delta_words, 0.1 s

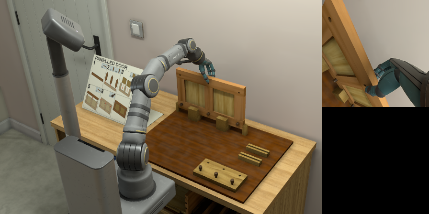R 154 1023 1808, 27 92 -27, 56 7 82, 20, tips 12 17 104, 19 50 105, 5 49 105. Base. Camera 1269, -3 54 84, 100 6 0

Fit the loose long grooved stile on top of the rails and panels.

R near 1 open 7t500496500i500507500m500508500 B500500500
